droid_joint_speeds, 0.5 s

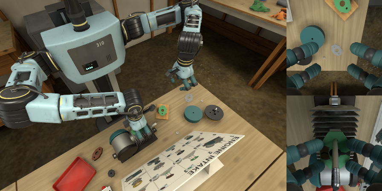R joints 106 12 -111 92 106 -72 74, 445 5 119, 0 -1 -100, 100 0 0, 29, tips 19 -21 109, 19 24 110, -19 24 109, -19 -22 109. L joints 115 68 -104 118 103 -94 50, 409 265 215, 0 -1 -100, -100 0 0, 40, tips 18 28 112, 19 -28 112, -19 -28 112, -19 28 112. Torso joints 653. Base. Camera 706 -87 723, -54 28 -79, 54 84 -7

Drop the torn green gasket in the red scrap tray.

[0.05, 0.02, 0.05, 0.00, 0.04, -0.06, -0.01, 0.87, 0.000, -0.001, 0.001, 0.000, 0.001, 0.000, 0.000, 0.001, 0.000, 0.000, -0.002, -0.001, 0.00, 0.00, 0.00, 0.00, 0.00, 0.00, 0.00, 0.64, 0.000, 0.000, 0.000, 0.000, 0.000, 0.000, 0.000, 0.000, 0.000, 0.000, 0.000, 0.000, 0.000, 0.000, 0.000, 0.000]
